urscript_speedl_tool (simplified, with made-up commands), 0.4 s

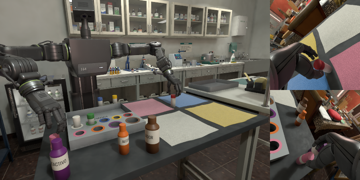R -253 209 419, 0 100 1, 88 0 -48, 42, tips 13 12 105, 20 67 106, 5 66 105, -8 34 56, -18 33 50. L 222 244 874, 0 100 0, -60 0 80, 42, tips 12 -12 104, 20 -67 105, 5 -66 105, -8 -34 56, -18 -33 51. Base. Camera 327, -1 23 97, 100 4 0

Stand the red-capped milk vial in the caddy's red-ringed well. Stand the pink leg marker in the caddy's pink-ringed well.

right: speedl(in_tool([-0.002, 0.001, 0.052, 0.00, 0.00, 0.00]), a=5)
right: rq_move(121)
right: set_thumb([0.000, 0.000, 0.000])
right: set_index([0.000, 0.000, 0.000])
right: set_middle([0.000, 0.000, 0.000])
right: set_ring([0.000, 0.000, 0.000])
right: set_little([0.000, 0.000, 0.000])
left: speedl(in_tool([0.001, 0.000, 0.015, 0.00, 0.00, 0.00]), a=5)
left: rq_move(122)
left: set_thumb([0.000, 0.000, 0.000])
left: set_index([0.000, 0.000, 0.000])
left: set_middle([0.000, 0.000, 0.000])
left: set_ring([0.000, 0.000, 0.000])
left: set_little([0.000, 0.000, 0.000])
set_base([0.000, 0.000, 0.000])
